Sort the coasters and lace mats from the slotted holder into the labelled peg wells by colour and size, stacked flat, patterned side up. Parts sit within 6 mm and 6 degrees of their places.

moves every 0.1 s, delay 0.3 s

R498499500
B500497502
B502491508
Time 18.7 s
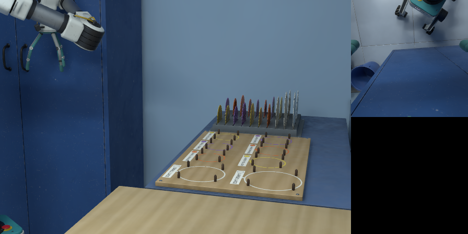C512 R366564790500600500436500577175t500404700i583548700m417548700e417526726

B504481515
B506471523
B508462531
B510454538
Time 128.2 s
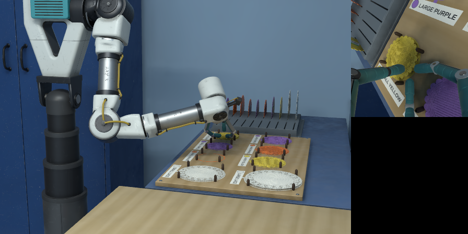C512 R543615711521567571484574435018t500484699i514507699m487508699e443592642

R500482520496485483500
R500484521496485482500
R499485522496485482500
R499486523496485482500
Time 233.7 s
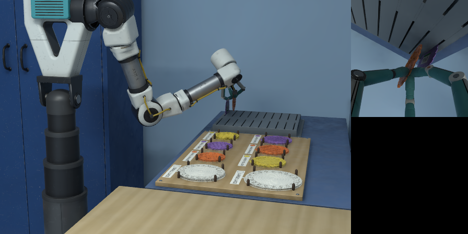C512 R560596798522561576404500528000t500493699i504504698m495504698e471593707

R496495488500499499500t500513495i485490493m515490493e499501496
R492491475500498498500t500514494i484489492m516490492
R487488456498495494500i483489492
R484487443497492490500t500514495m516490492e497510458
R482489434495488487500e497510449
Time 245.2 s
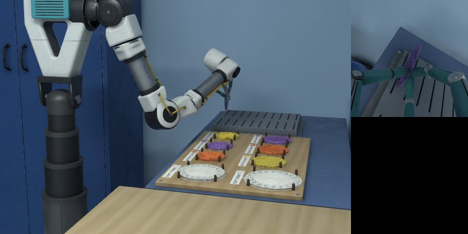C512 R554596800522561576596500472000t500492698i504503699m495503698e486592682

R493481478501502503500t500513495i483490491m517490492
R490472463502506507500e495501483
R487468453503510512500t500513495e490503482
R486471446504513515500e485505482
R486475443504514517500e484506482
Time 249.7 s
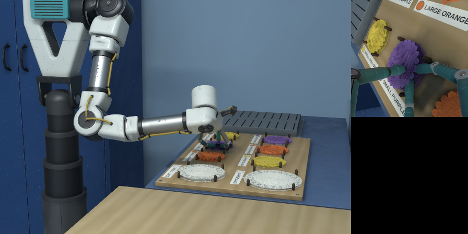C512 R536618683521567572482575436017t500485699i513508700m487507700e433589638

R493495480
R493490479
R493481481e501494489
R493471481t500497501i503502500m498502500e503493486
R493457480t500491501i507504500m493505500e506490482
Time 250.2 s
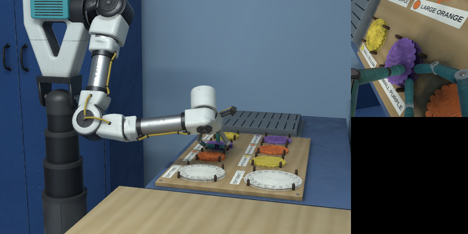C512 R535618679521567572482575436017t500485699i513508700m486507700e432588636

R493447479t500486500i512507500m488507500e508485474
R493440479t500485500i512507500m487507500e507474461
R493440481e507471459
R494447485t500496500
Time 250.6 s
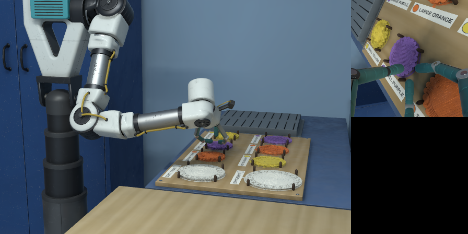C512 R533609672521567572482575436025t500481700i516510700m484509700e432585632

R496458490
R497474496
hold
hold
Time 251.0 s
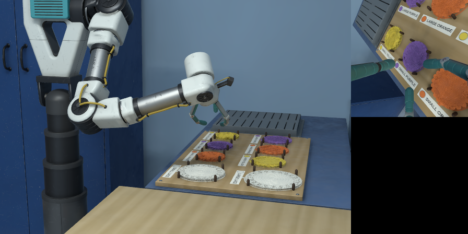C512 R531590665521567571482574436053t500466700i528516700m471516700e433577619

hold
hold
hold
hold
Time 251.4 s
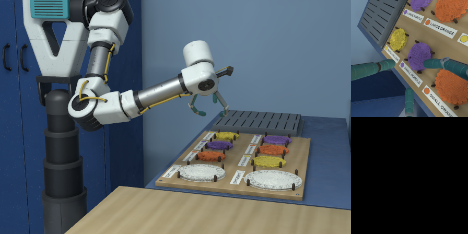C512 R530584664521567571482574436053t500466700i528516700m471516700e434574616

hold
hold
hold
hold
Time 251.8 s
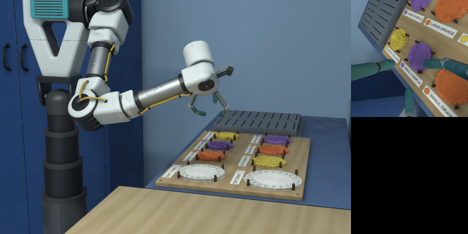C512 R530584664521567572482575436053t500466700i528516700m471516700e434574616

hold
hold
hold
hold
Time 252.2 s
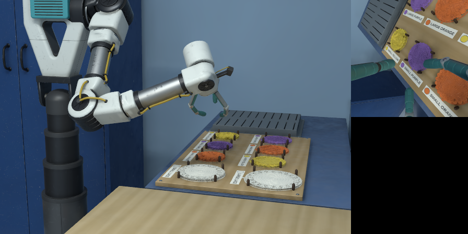C512 R530584664521567572482575436053t500466700i528516700m471516700e434574616

done
